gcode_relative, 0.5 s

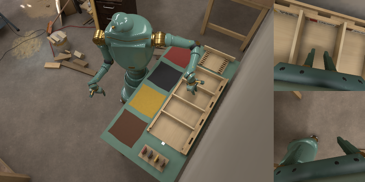R 342 -329 721, 0 0 -100, 0 -100 0, 110. L 344 557 910, 19 33 -93, 88 -47 1, 28. Base. Camera 1108 303 2396, -44 -14 -89, -12 99 -9

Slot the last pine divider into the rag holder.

T2 G91 G1 X-102.9 Y55.7 Z-0.8
